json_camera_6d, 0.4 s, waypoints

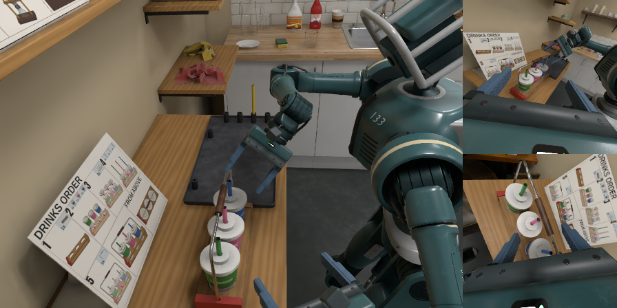R 31 59 921, -58 80 16, -81 -57 -10, 84. L 100 190 595, -37 -37 85, 92 -26 28, 110. Base. Camera 827, -5 -82 -57
{"right": {"position": [0.031, 0.059, 0.921], "rotation": [-0.009, 0.185, -0.983, -0.813, -0.574, -0.101], "gripper": 0.084}, "left": {"position": [0.100, 0.190, 0.595], "rotation": [-0.113, -0.892, -0.437, 0.924, -0.256, 0.285], "gripper": 0.110}, "base": [0.000, 0.000, 0.000]}

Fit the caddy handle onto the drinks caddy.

{"right": {"position": [0.067, 0.028, 0.927], "rotation": [-0.184, -0.031, -0.982, -0.832, -0.527, 0.173], "gripper": 0.110}, "left": {"position": [0.100, 0.190, 0.595], "rotation": [-0.113, -0.893, -0.436, 0.924, -0.256, 0.285], "gripper": 0.110}, "base": [0.000, 0.000, 0.000]}
